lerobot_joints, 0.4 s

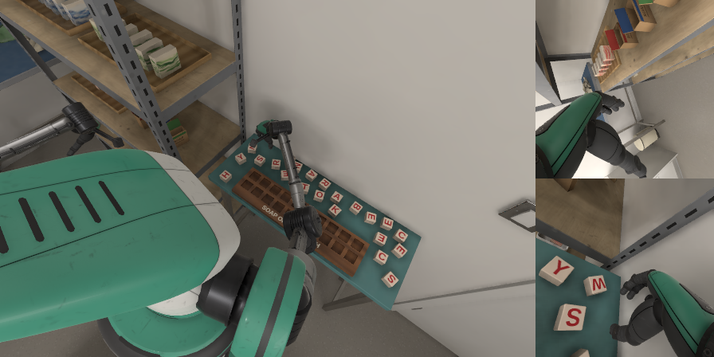R joints 55 4 -40 65 37 -66 -22, 629 18 70, 15 -10 -98, 61 79 2, 52, tips 15 14 124, 24 80 125, 6 81 125, -10 40 66, -22 39 60. L joints 72 116 -68 135 54 -89 23, 266 546 220, -43 57 -69, -90 -35 27, 96, tips 15 12 123, 21 -106 124, 4 -106 125, -13 -107 122, -28 -104 102. Torso joints 307. Base. Camera -17 -186 879, 50 14 -85, 35 -94 5
{"right_j1.pos": 54.8, "right_j2.pos": 4.3, "right_j3.pos": -39.7, "right_j4.pos": 65.3, "right_j5.pos": 36.8, "right_j6.pos": -65.7, "right_j7.pos": -21.6, "right_grip.pos": 54, "right_thumb_x.pos": 15.1, "right_thumb_y.pos": 13.6, "right_thumb_z.pos": 124.3, "right_index_x.pos": 23.6, "right_index_y.pos": 80.4, "right_index_z.pos": 125.4, "right_middle_x.pos": 5.8, "right_middle_y.pos": 80.6, "right_middle_z.pos": 125.4, "right_ring_x.pos": -9.9, "right_ring_y.pos": 39.9, "right_ring_z.pos": 66.1, "right_little_x.pos": -21.5, "right_little_y.pos": 38.9, "right_little_z.pos": 59.7, "left_j1.pos": 71.6, "left_j2.pos": 115.8, "left_j3.pos": -67.5, "left_j4.pos": 134.8, "left_j5.pos": 54.4, "left_j6.pos": -89.4, "left_j7.pos": 23.4, "left_grip.pos": 100, "left_thumb_x.pos": 15.1, "left_thumb_y.pos": 12.0, "left_thumb_z.pos": 123.1, "left_index_x.pos": 21.1, "left_index_y.pos": -105.7, "left_index_z.pos": 124.2, "left_middle_x.pos": 4.0, "left_middle_y.pos": -106.2, "left_middle_z.pos": 125.3, "left_ring_x.pos": -12.5, "left_ring_y.pos": -106.9, "left_ring_z.pos": 121.5, "left_little_x.pos": -28.1, "left_little_y.pos": -104.4, "left_little_z.pos": 102.2, "t1.pos": 307.0, "forward.pos": 0.0, "left.pos": 0.0, "turn_left.pos": 0.0}

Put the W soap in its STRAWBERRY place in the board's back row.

{"right_j1.pos": 54.8, "right_j2.pos": -2.2, "right_j3.pos": -42.7, "right_j4.pos": 64.3, "right_j5.pos": 19.6, "right_j6.pos": -69.3, "right_j7.pos": 14.8, "right_grip.pos": 54, "right_thumb_x.pos": 15.3, "right_thumb_y.pos": 13.3, "right_thumb_z.pos": 124.3, "right_index_x.pos": 23.7, "right_index_y.pos": 80.2, "right_index_z.pos": 125.4, "right_middle_x.pos": 5.8, "right_middle_y.pos": 80.8, "right_middle_z.pos": 125.4, "right_ring_x.pos": -9.9, "right_ring_y.pos": 39.9, "right_ring_z.pos": 66.2, "right_little_x.pos": -21.3, "right_little_y.pos": 39.0, "right_little_z.pos": 59.7, "left_j1.pos": 71.5, "left_j2.pos": 115.7, "left_j3.pos": -67.6, "left_j4.pos": 134.8, "left_j5.pos": 54.3, "left_j6.pos": -89.4, "left_j7.pos": 23.5, "left_grip.pos": 100, "left_thumb_x.pos": 15.1, "left_thumb_y.pos": 12.0, "left_thumb_z.pos": 123.1, "left_index_x.pos": 21.1, "left_index_y.pos": -105.7, "left_index_z.pos": 124.2, "left_middle_x.pos": 4.0, "left_middle_y.pos": -106.2, "left_middle_z.pos": 125.3, "left_ring_x.pos": -12.5, "left_ring_y.pos": -106.9, "left_ring_z.pos": 121.5, "left_little_x.pos": -28.1, "left_little_y.pos": -104.4, "left_little_z.pos": 102.2, "t1.pos": 307.8, "forward.pos": 0.1, "left.pos": 0.0, "turn_left.pos": 0.0}
